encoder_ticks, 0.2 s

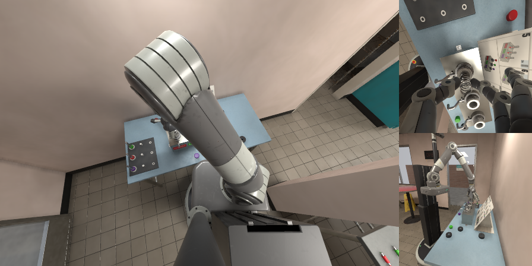R joints -64 31 -23 122 9 32 23, 398 311 198, 7 -2 -100, 100 -2 7, 18, tips 0 -22 175, 30 95 177, 0 20 177, -30 95 176. Torso joints 883. Base. Head 0 63. Camera 3 157 944, 45 0 -89, -1 -100 0
1315,2403,1790,3435,2155,2413,2305,18,0,-22,175,30,95,177,0,20,177,-30,95,176,883,0,0,2048,2043,2767

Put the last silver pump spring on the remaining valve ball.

1314,2412,1792,3432,2156,2409,2309,4,0,-2,167,30,94,177,0,-13,162,-30,96,176,883,0,0,2048,2043,2767
